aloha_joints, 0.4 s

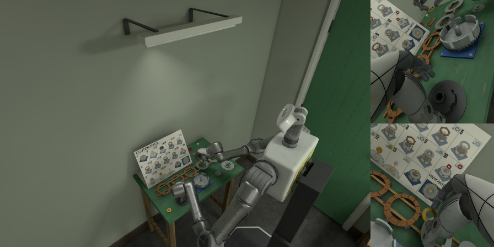R joints 34 16 -59 100 3 -79 71, 602 29 111, 4 12 -99, 100 4 4, 14, tips 16 30 122, 18 71 124, 7 48 70, -11 45 62. L joints 3 43 -20 113 53 -60 -19, 517 300 57, 1 -2 -100, -68 74 -2, 77, tips 11 -4 134, 26 -97 135, 7 -98 135, -11 -43 71. Torso joints 903. Camera -149 935 1377, 56 -56 -61, -71 -70 -1
[0.059, 0.752, -0.348, 1.975, 0.931, -1.055, -0.325, 0.75, 0.011, -0.004, 0.134, 0.026, -0.097, 0.135, 0.007, -0.098, 0.135, -0.011, -0.043, 0.071, 0.592, 0.285, -1.026, 1.742, 0.052, -1.385, 1.241, 0.13, 0.016, 0.030, 0.122, 0.018, 0.071, 0.124, 0.007, 0.048, 0.070, -0.011, 0.045, 0.062, 0.903]

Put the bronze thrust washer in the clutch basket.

[0.060, 0.752, -0.348, 1.977, 0.930, -1.056, -0.323, 0.75, 0.011, -0.004, 0.134, 0.026, -0.097, 0.136, 0.007, -0.098, 0.135, -0.011, -0.043, 0.071, 0.557, 0.207, -1.134, 1.819, 0.008, -1.430, 1.211, 0.00, 0.016, 0.034, 0.121, 0.018, 0.066, 0.122, 0.007, 0.048, 0.070, -0.011, 0.045, 0.062, 0.903]
